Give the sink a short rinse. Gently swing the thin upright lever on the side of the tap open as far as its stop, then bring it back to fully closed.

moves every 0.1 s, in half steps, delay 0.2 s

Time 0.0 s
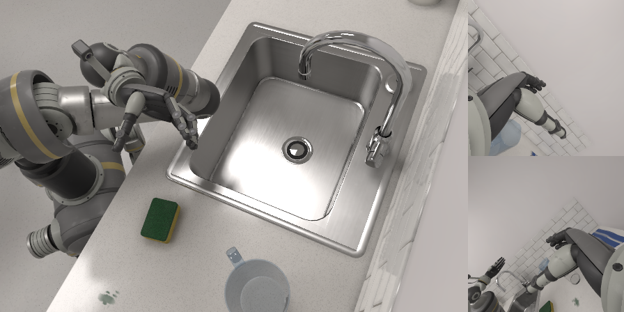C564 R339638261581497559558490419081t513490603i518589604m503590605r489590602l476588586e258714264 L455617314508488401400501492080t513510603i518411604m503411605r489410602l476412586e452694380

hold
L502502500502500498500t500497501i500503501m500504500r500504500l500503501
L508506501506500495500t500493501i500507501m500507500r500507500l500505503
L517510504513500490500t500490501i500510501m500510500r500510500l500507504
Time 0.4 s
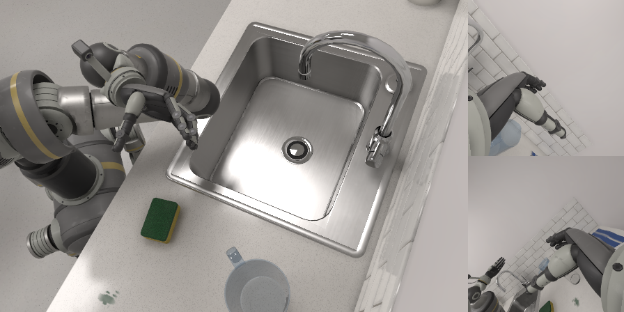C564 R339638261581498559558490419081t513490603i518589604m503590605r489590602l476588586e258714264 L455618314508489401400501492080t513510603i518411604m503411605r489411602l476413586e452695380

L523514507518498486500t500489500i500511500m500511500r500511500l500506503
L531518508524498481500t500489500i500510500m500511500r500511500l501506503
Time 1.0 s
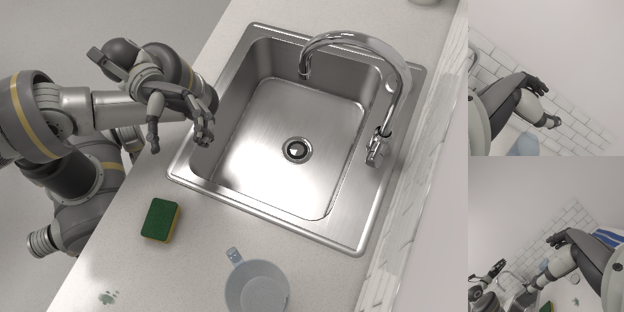C564 R339638261581498559558490419081t513490603i518589604m503590605r489590602l476588586e258714264 L464624316510511401403522493047t513491605i518431606m503431605r490431602l478427592e451699381

L537524510532492478500t499500500i500502500m500502500r500501500l499496499
L539524508532492478500t500496500m500505500r500504500l499497498
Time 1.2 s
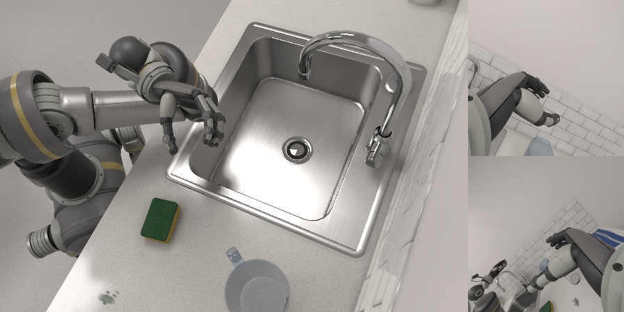C564 R339638261581498559558490419081t513490603i518589604m503590605r489590602l476588586e258714264 L468627317513522403405531494046t513489605i518430606m503431605r490433602l477432594e450701382

L539526508532492480500t500497500i500505500m500505500l500500499
L539528508532492480500t501495500i500503500m500501500l500505499
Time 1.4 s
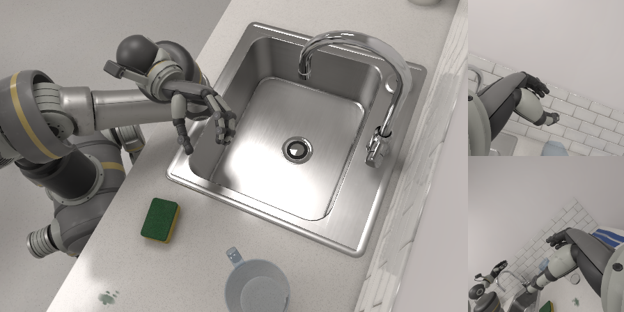C564 R339638261581498559558490419081t513490603i518589604m503590605r489590602l476588586e258714264 L473630318519532407408539495041t512487605i518434606m503434605r490435602l477429592e449701384

L539528508532492480500t501488498i500506499m500502499l500505500
L539528508532490482500t500499500i500502500m500501500l500501500
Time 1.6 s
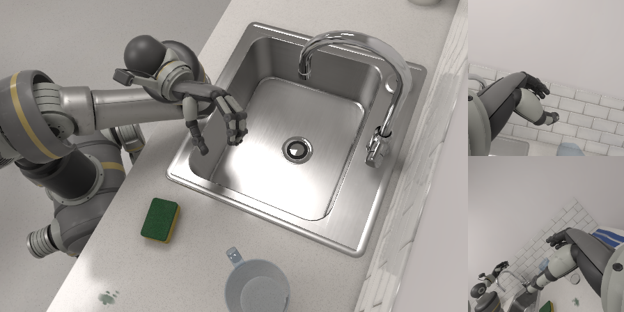C564 R339638261581498559558490419081t513490603i518589604m503590605r489590602l476588586e258714264 L477633319524542412411546498036t513485605i518436606m503436605r490437602l477432592e449701385

L539528508532490484500l500501500
L539528508532490482500i500498500
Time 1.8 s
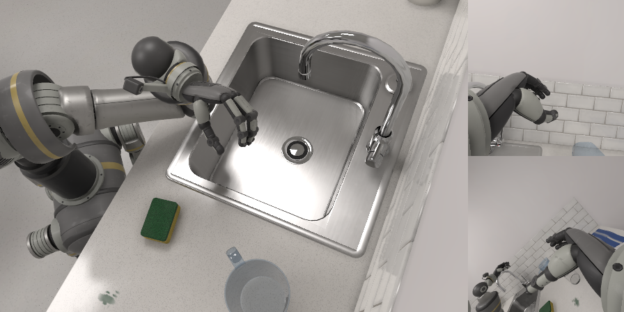C564 R339638261581498559558490419081t513490603i518589604m503590605r489590602l476588586e258714264 L482637320530550419414552501028t513479604i518439605m503437605r490437602l477435592e449701386

L539528508532490482500i500499500
L541530507532490484500
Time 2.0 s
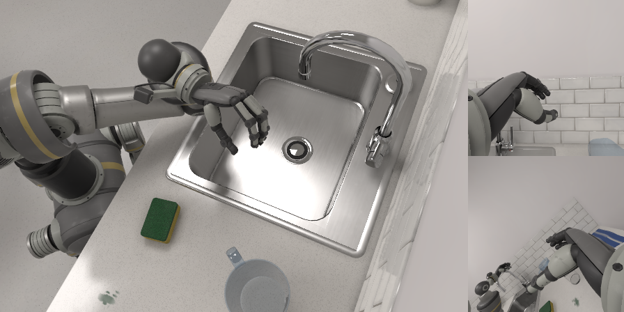C564 R339638261581498559558490419081t513490603i518589604m503590605r489590602l476588586e258714264 L486640321536558427418557504032t513483605i518438605m503437605r490437602l477435592e448701387

L541530507533488486500t500501500
L541530507533488486500
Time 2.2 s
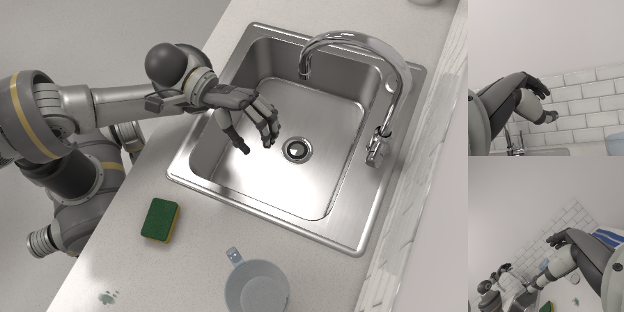C564 R339638261581498559558490419081t513490603i518589604m503590605r489590602l476588586e258714264 L491644323542564436421561509033t513483605i518437605m503437605r490437602l477435592e448701389

L541530505535488488500
L543532507535488488500
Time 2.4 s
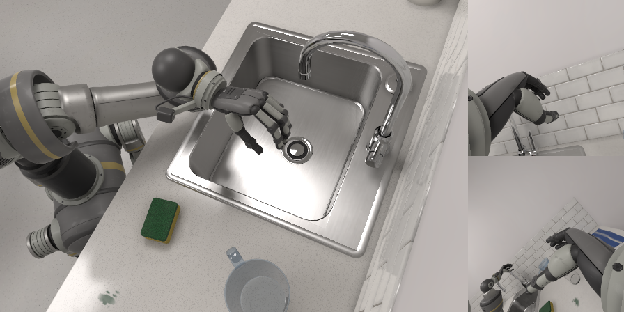C564 R339638261581498559558490419081t513490603i518589604m503590605r489590602l476588586e258714264 L495647324548569446424564513034t513484605i518437605m503437605r490437602l477435592e448700390

L543532507535488488500
L545534507535488490500e500484516
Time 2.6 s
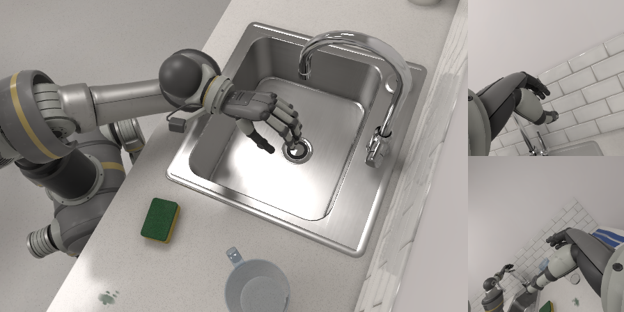C564 R339638261581498559558490419081t513490603i518589604m503590605r489590602l476588586e258714264 L500651325554573458426565518034t513484605i518437605m503437605r490437602l477435592e448699391

L545534505535488492500
L545532507535490492500
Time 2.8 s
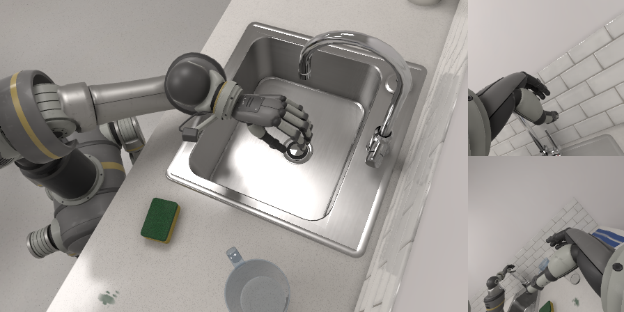C564 R339638261581498559558490419081t513490603i518589604m503590605r489590602l476588586e258714264 L505654326558576471427565524034t513484605i518437605m503437605r490437602l477435592e448698393

L545534507535490492500
L545534507536490494500
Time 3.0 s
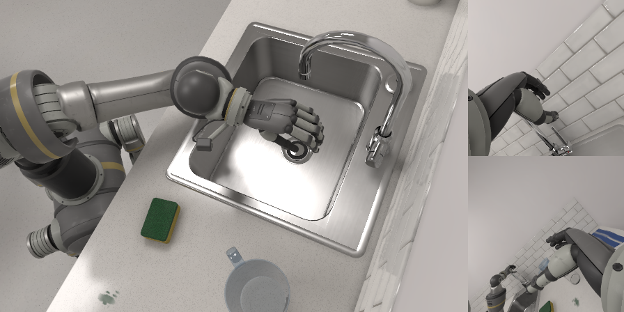C564 R339638261581498559558490419081t513490603i518589604m503590605r489590602l476588586e258714264 L510658327561577483428563529034t513484605i518437605m503437605r490437602l477435592e448696393

L545534507536490494500
L547534507536490496500
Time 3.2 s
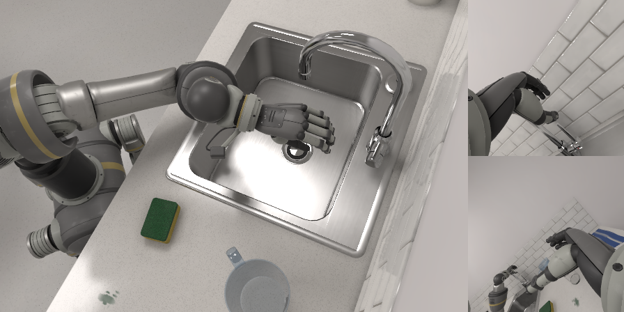C564 R339638261581498559558490419081t513490603i518589604m503590605r489590602l476588586e258714264 L515662329563577496428560535034t513484605i518437605m503437605r490437602l477435592e448694394

L547534507536490498500
L547536507536492498500
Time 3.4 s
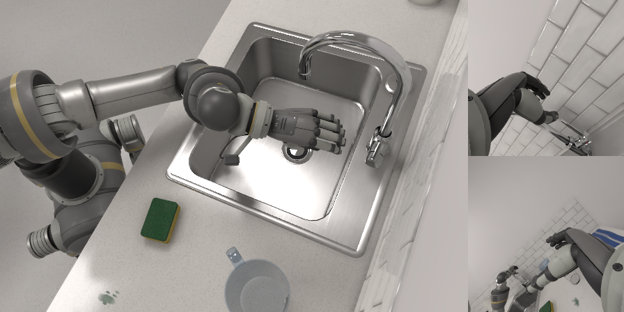C564 R339638261581498559558490419081t513490603i518589604m503590605r489590602l476588586e258714264 L521665330565576509428556540034t513484605i518437605m503437605r490437602l477435592e449691394

L547534507538494498500
L545532507536494500500
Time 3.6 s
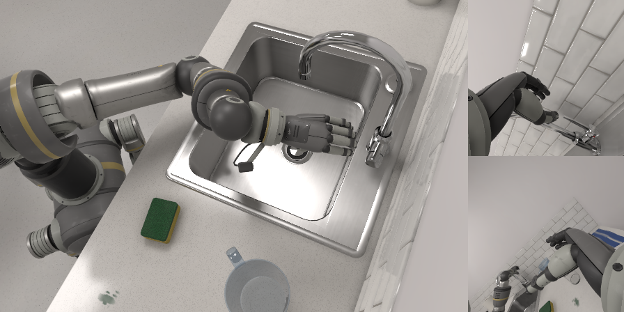C564 R339638261581498559558490419081t513490603i518589604m503590605r489590602l476588586e258714264 L526669331564573522427551545034t513484605i518437605m503437605r490437602l477435592e450689393

L543532507534494502500
L539528506530496501500
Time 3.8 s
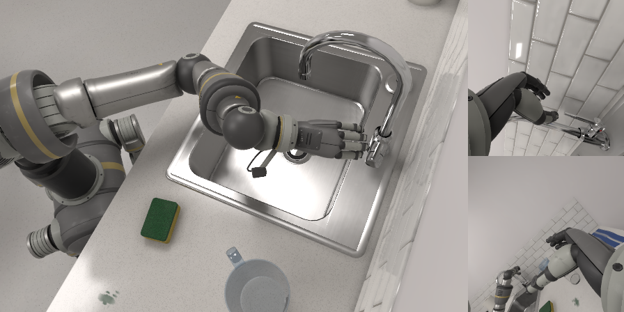C564 R339638261581498559558490419081t513490603i518589604m503590605r489590602l476588586e258714264 L531673332564570533426544550034t513484605i518437605m503437605r490437602l477435592e451685392

L533524504524498501500
L525518503518500502500
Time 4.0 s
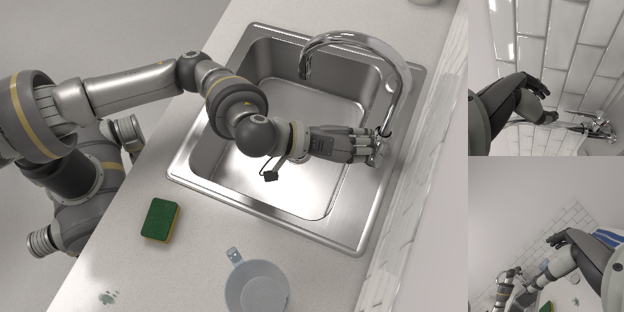C564 R339638261581498559558490419081t513490603i518589604m503590605r489590602l476588586e258714264 L535676333563565542425537554034t513484605i518437605m503437605r490437602l477435592e452682391

L516512502514500502500
L510506501508500501500
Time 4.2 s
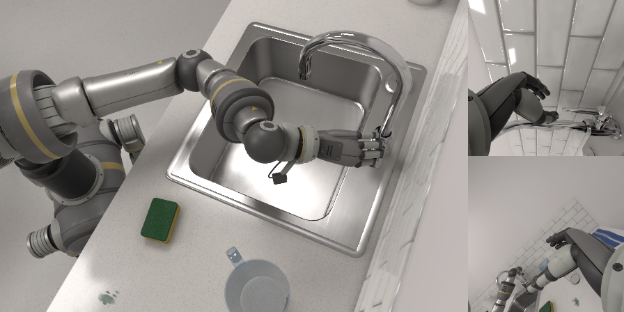C564 R339638261581498559558490419081t513490603i518589604m503590605r489590602l476588586e258714264 L538678334562563547424533556034t513484605i518437605m503437605r490437602l477435592e453680390

L506504501504500500500
hold
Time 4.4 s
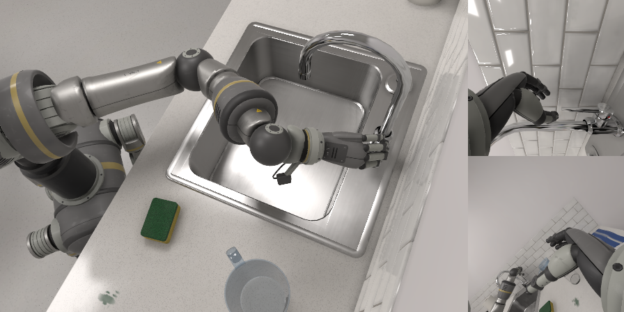C564 R339638261581498559558490419081t513490603i518589604m503590605r489590602l476588586e258714264 L539678334562561550424530558034t513484605i518437605m503437605r490437602l477435592e453679390

L500500500
hold
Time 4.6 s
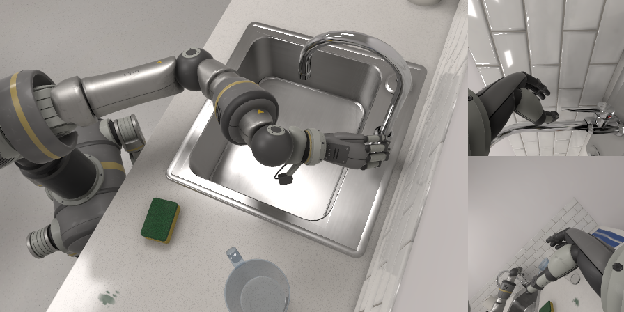C564 R339638261581498559558490419081t513490603i518589604m503590605r489590602l476588586e258714264 L539679334562561550424530558034t513484605i518437605m503437605r490437602l477435592e453679390

hold
L502502500
L507510505
L513520511
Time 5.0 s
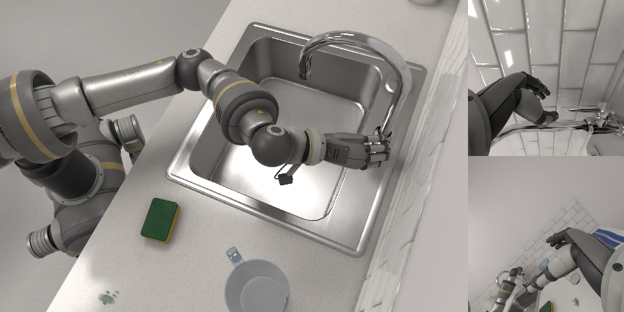C564 R339638261581498559558490419081t513490603i518589604m503590605r489590602l476588586e258714264 L540679334562561550424530558034t513484605i518437605m503437605r490437602l477435592e453679390

L522532516
L524538519
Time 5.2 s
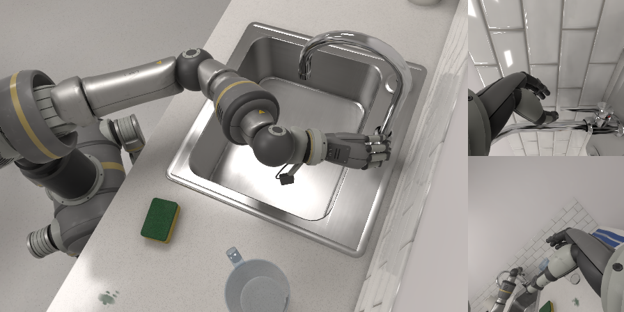C564 R339638261581498559558490419081t513490603i518589604m503590605r489590602l476588586e258714264 L541681335562561550424530558034t513484605i518437605m503437605r490437602l477435592e453680390

L522536520
L520530520t500498500i500502500m500502500r500502500l500502500
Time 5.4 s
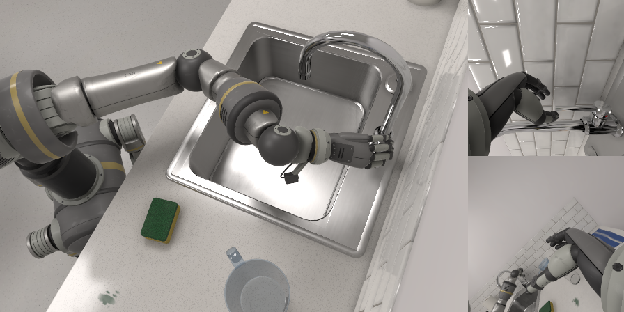C564 R339638261581498559558490419081t513490603i518589604m503590605r489590602l476588586e258714264 L544685337562561550424530558034t513484605i518437605m503437605r490437602l477435592e452681391

L516522518t500495500i500505500m500505500r500505500l500505500
L510516513t500495500i500505500m500505500r500505500l500505500
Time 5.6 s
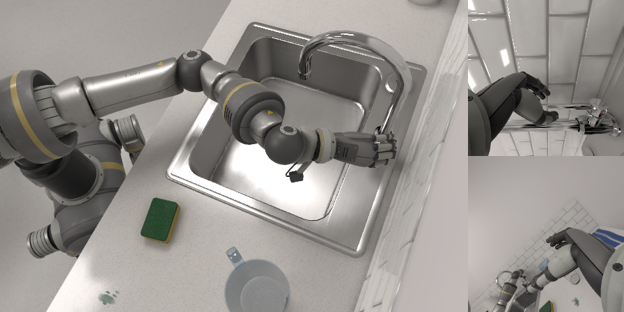C564 R339638261581498559558490419081t513490603i518589604m503590605r489590602l476588586e258714264 L546688339562561550424530558033t513484605i518438605m503437605r490437602l477435592e452682391

L505510507t500495500i500506500m500505500r500505500l500505500
L505506506t500495500i500506500m500505500r500505500l500505500
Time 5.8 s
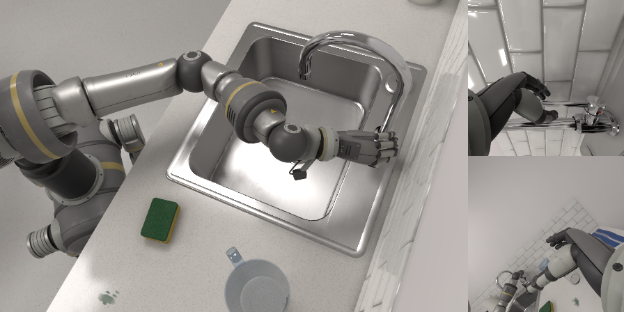C564 R339638261581498559558490419081t513490603i518589604m503590605r489590602l476588586e258714264 L547690341562561550424530558026t513480605i518441605m504441605r490441602l477439592e452683392

L502504504t500495500i500506500m500505500r500505500l500505500
Lt500496500i500506500m500505500r500505500l500505500
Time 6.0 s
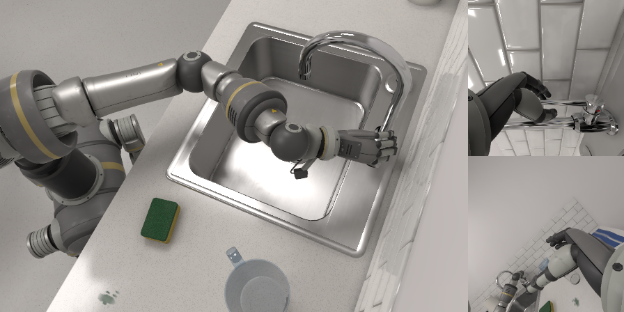C564 R339638261581498559558490419081t513490603i518589604m503590605r489590602l476588586e258714264 L547691342562561550424530558021t513478605i518445606m504443605r490444602l477442592e452684392

L500500500t500495500i500506500m500505500r500505500l500505500
Lt500495500m500505500r500505500l500505500
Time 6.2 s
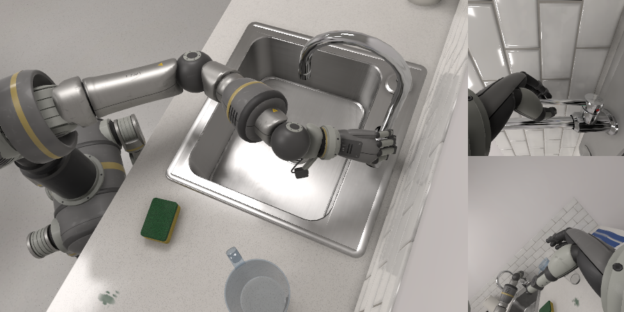C564 R339638261581498559558490419081t513490603i518589604m503590605r489590602l476588586e258714264 L548691342562561550424530558015t513475605i518448606m504447605r490447602l477445592e452684392

Lt500495500i500501499m500505500r500505500l500505500
Lt500495500i500500499m500505500r500505500l500505500
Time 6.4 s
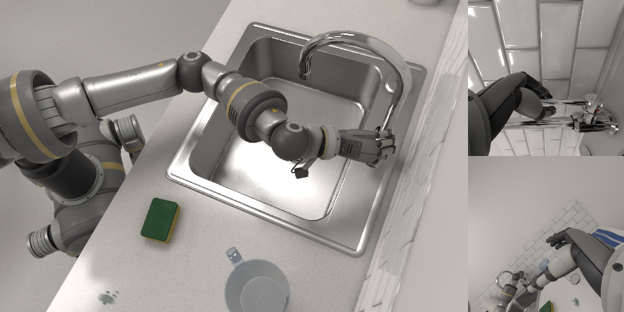C564 R339638261581498559558490419081t513490603i518589604m503590605r489590602l476588586e258714264 L548691342562561550424530558010t513472605i518449606m504450605r490450602l476448592e452684392

Lm500505500r500505500l500506500
L496500502t500500499m500506500r500505500e500494504
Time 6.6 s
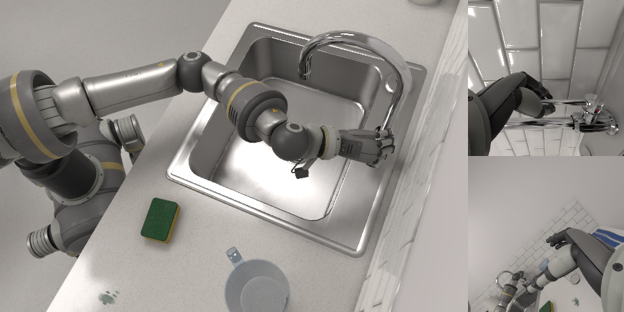C564 R339638261581498559558490419081t513490603i518589604m503590605r489590602l476588586e258714264 L548691342562561550424530558007t513470605i518449606m504452606r490453602l476451592e452684392

L492500503500500498500t501494498i500504499m500501499r500503500e497502508
L487502506498500496500t501488496i499508498m500502498
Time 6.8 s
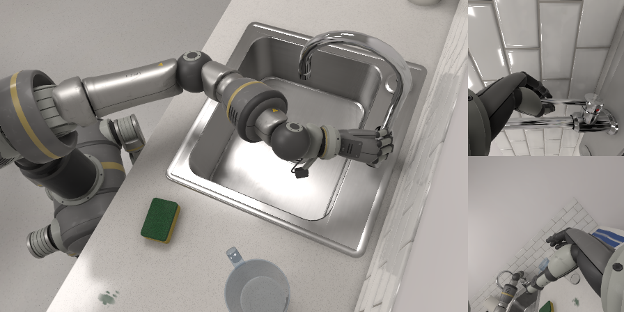C564 R339638261581498559558490419081t513490603i518589604m503590605r489590602l476588586e258714264 L547691342562561550424530558005t513469605i518448606m503454606r490456602l476455592e451683392

L479502510495500494500t502483493i499511496m500504496
L475504511497500494500t502485494i499513496m500506497
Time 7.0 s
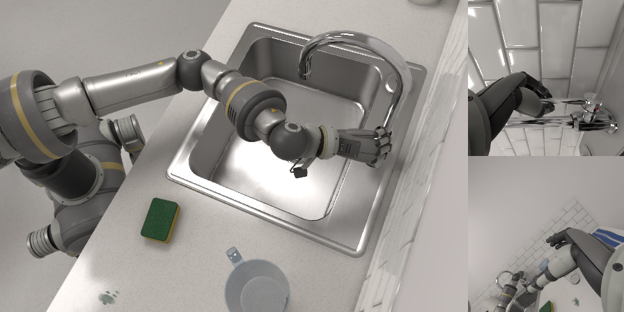C564 R339638261581498559558490419081t513490603i518589604m503590605r489590602l476588586e258715264 L546691343563560550424531558004t513466604i518447606m503453606r490457602l476455592e451685393

L473506511497500494500i500514495
L473508511497500494500i500515495
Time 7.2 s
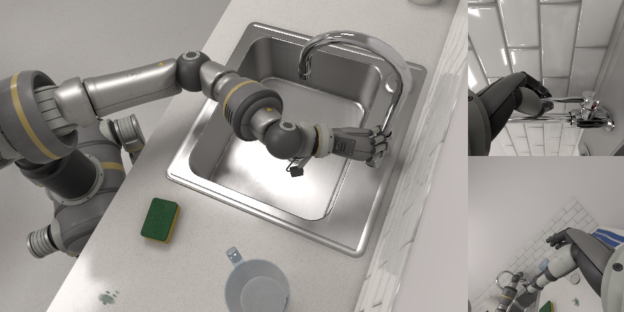C564 R339638261581498559558490419081t513490603i518589604m503590605r489590602l476588586e258714264 L544692344564559549425534557001t513464603i517447606m503454605r490457602l476456592e449688395

L473510511497500492500m501504498
L473512511497500492500
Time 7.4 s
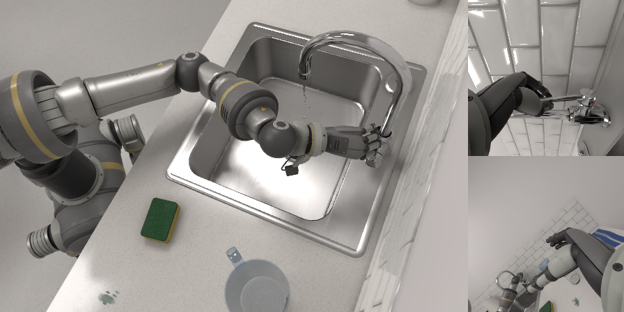C564 R339638261581498559558490419081t513490603i518589604m503590605r489590602l476588586e258714264 L542692345565558548426536557001t513464603i518447606m503456605r490457602l476456592e448691398

L475516509497500494500m501502499
L477516509498500496500
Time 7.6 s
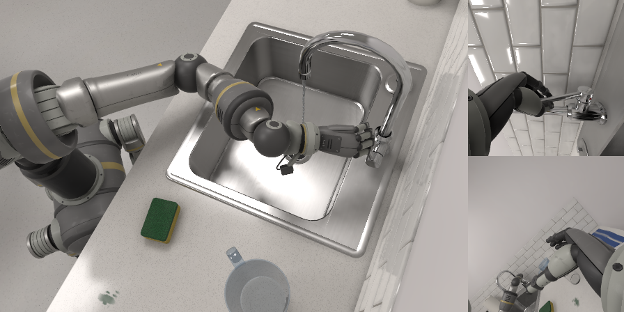C564 R339638261581498559558490419081t513490603i518589604m503590605r489590602l476588586e258714264 L539693346567557547427539556001t514465603i519446606m503456604r490457602l476456592e445695400

L479516508498500496500t500486494i498514495m500501500
L483516506498500496500
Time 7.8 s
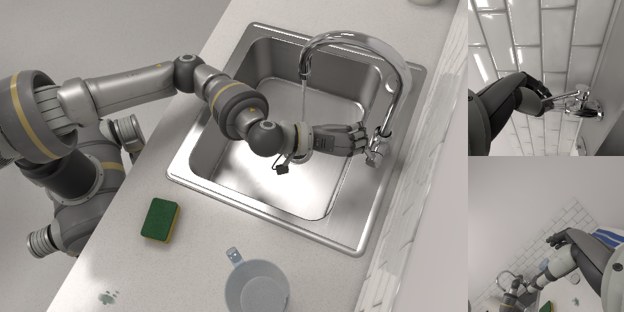C564 R339638261581498559558490419081t513490603i518589604m503590605r489590602l476588586e258714264 L537694347568556547428541556001t514465604i519446606m504457604r490457602l476456592e444697401

L486516504498500496500m500499500
L490512503i500516495
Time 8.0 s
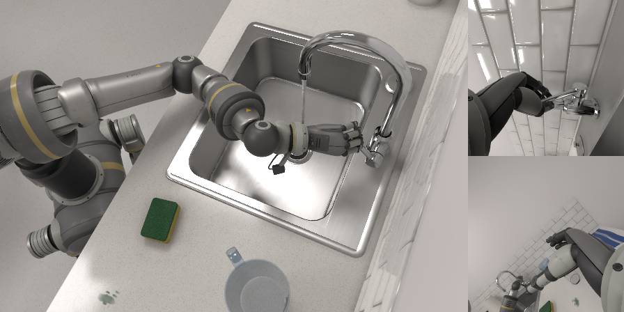C564 R339638261581498559558490419081t513490603i518589604m503590605r489590602l476588586e258715264 L535696348569555546429543555001t514465603i517446606m504457604r490457602l476456592e442700402

L492510501
Lt500488495i501516495m500501500
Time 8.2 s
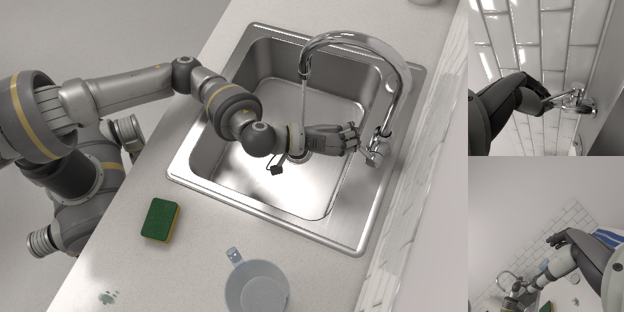C564 R339638261581498559558490419081t513490603i518589604m503590605r489590602l476588586e258714264 L534697349570555545430545555001t513464603i516444606m504456605r490457602l476456592e441701403

hold
hold
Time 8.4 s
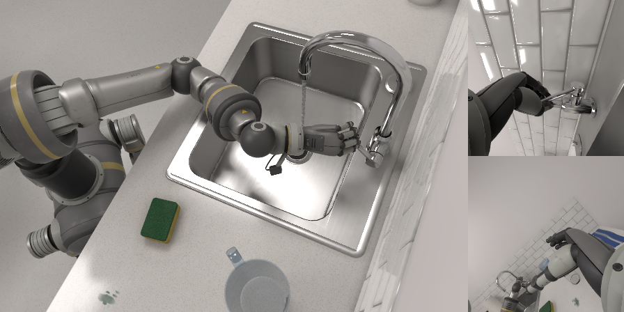C564 R339638261581498559558490419081t513490603i518589604m503590605r489590602l476588586e258714264 L534697349570554545430545555001t513463603i516443607m504455605r490457602l476456592e441701403

Lt500490496
hold
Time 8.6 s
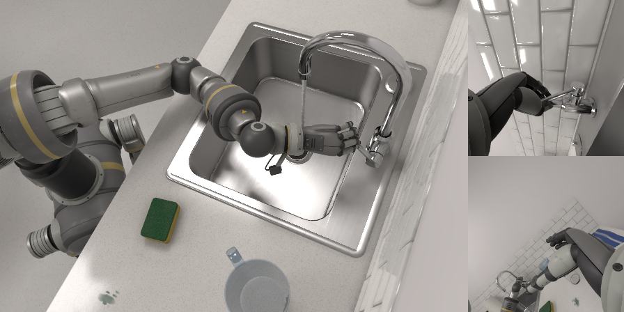C564 R339638261581498559558490419081t513490603i518589604m503590605r489590602l476588586e258714264 L534697349570554546430545555001t513463603i517443607m503455605r490457602l476456592e441701403

L500506498
L502504498502500504500
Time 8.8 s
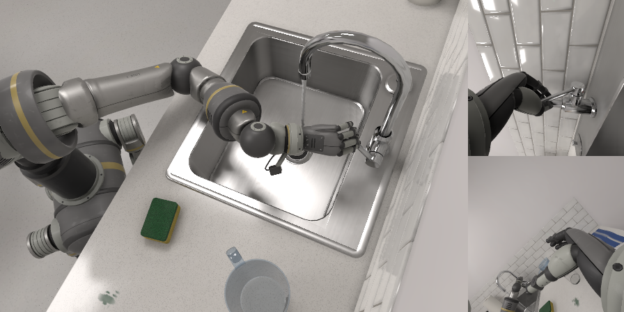C564 R339638261581498559558490419081t513490603i518589604m503590605r489590602l476588586e258715264 L534697349570554546430545555001t513463603i517443607m503455605r490457602l476456592e441701403

L507498495503500506500
L513492490503500506500t500489495i500518494
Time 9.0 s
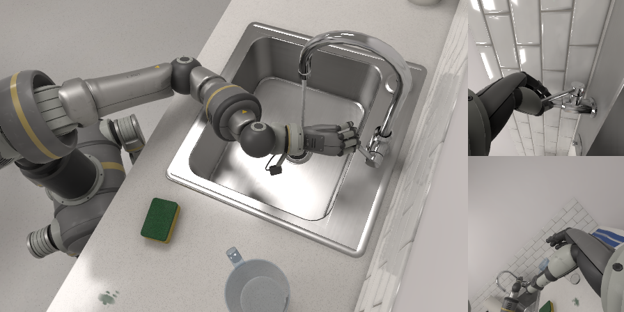C564 R339638261581497559558490419081t513490603i518589604m503590605r489590602l476588586e258715264 L534696349570555546429545555001t513464603i517444606m504455605r490457602l476456592e441701403

L519486488503500508500t500487494i500517494m500503498
L525484487505500507500t501483493i500513495
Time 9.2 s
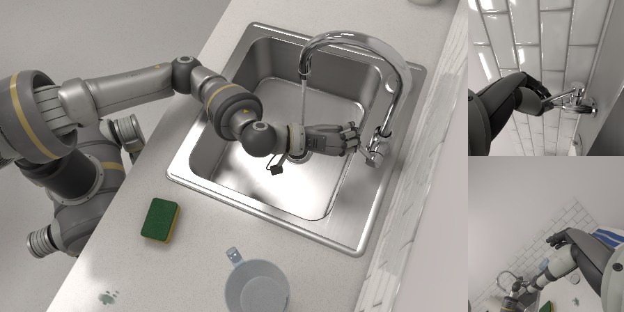C564 R339638261581497559558490419081t513490603i518589604m503590605r489590602l476588586e258715264 L535696348569556546428543555002t512467604i517448605m504456605r490457602l476456592e442699402

L526484485505500507500
L526486483505500507500
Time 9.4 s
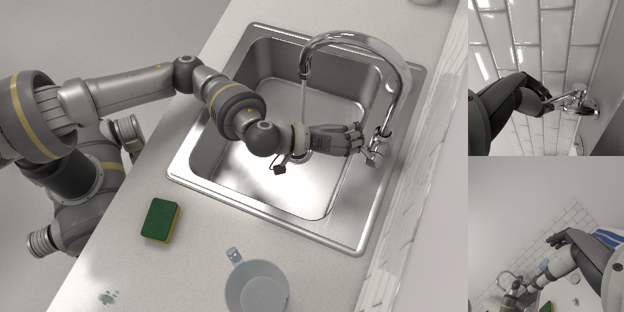C564 R339638261581498559558490419081t513490603i518589604m503590605r489590602l476588586e258714264 L538694347567557547427540556001t512468604i518451605m504458603r490457602l476456592e445696400

L528488483505500507500t503482493i499509497
L528490481503502508500
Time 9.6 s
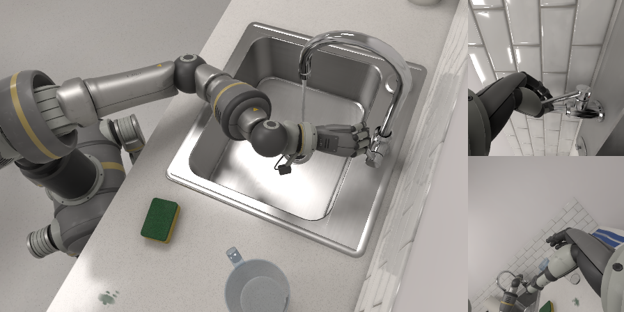C564 R339638261581498559558489419081t513490603i518589604m503590605r489590602l476588586e258714264 L541693346565558548426537556000t511467604i518451605m504459603r490457602l476456592e447693398

L528492481503502508500
L526494483503500508500t505483493i499509497
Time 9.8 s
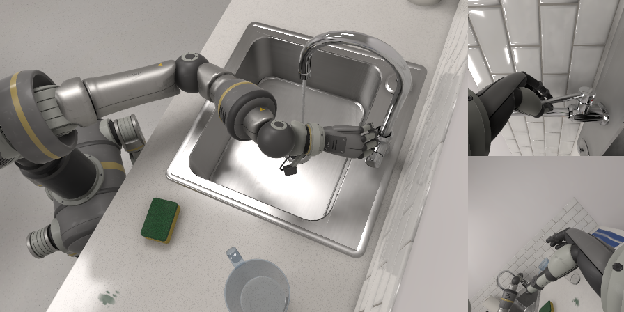C564 R339638261581498559558489419081t513490603i518589604m503590605r489590602l476588586e258714264 L543692344564559549425534557000t510466604i518451605m503458603r490457602l476456592e449689396

L522498483503500506500t506483493
L518498486503502506500
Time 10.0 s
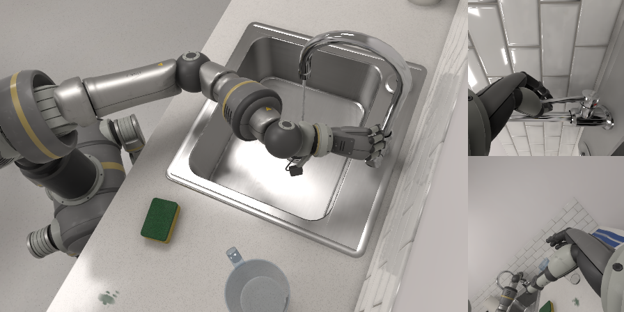C564 R339638261581498559558489419081t513490603i518589604m503590605r489590602l476588586e258714264 L546691343562560550424531557000t509466604i518452605m503458603r490457602l476456592e451686393

L515500488
L511500489500500502500
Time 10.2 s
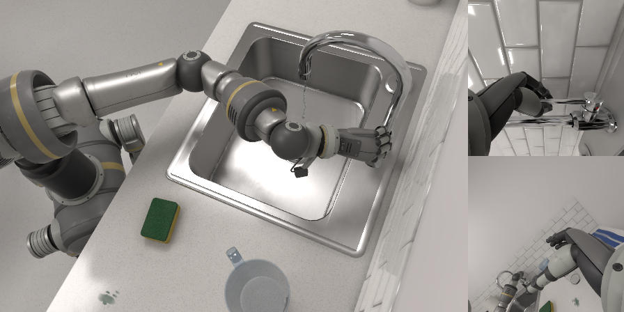C564 R339638261581498559558489419081t513490603i518589604m503590605r489590602l476588586e258714264 L548691342561561550423529558000t509466604i518452605m503458604r490457602l476456592e452683392

Lt507484493
Lt508483493
